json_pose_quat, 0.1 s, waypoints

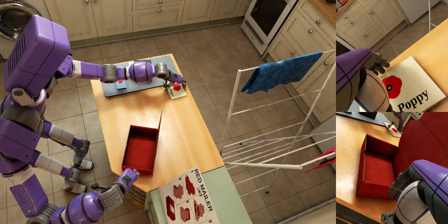R 477 -182 920, -3 8 -100, 42 91 6, 31, tips 15 24 124, 21 70 125, 4 70 125, -12 71 122. L 646 454 822, 0 6 -100, -90 -44 -2, 96, tips 15 17 121, 22 -114 119, 4 -111 123, -13 -111 119. Base. Camera 580 -431 1986, 3 51 -86, 99 12 11
{"right": {"position": [0.477, -0.182, 0.920], "rotation": [0.024, -0.213, -0.976, -0.037], "gripper": 0.031, "thumb": [0.015, 0.024, 0.124], "index": [0.021, 0.070, 0.125], "middle": [0.004, 0.070, 0.125], "ring": [-0.012, 0.071, 0.122]}, "left": {"position": [0.646, 0.454, 0.822], "rotation": [0.022, -0.848, 0.529, 0.017], "gripper": 0.096, "thumb": [0.015, 0.017, 0.121], "index": [0.022, -0.114, 0.119], "middle": [0.004, -0.111, 0.123], "ring": [-0.013, -0.111, 0.119]}, "base": [0.000, 0.000, 0.000]}

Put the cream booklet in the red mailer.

{"right": {"position": [0.478, -0.181, 0.920], "rotation": [0.025, -0.213, -0.976, -0.039], "ring": [-0.012, 0.072, 0.122]}, "left": {"position": [0.646, 0.453, 0.820], "rotation": [0.021, -0.848, 0.530, 0.017], "thumb": [0.016, 0.018, 0.120], "index": [0.022, -0.110, 0.122]}}
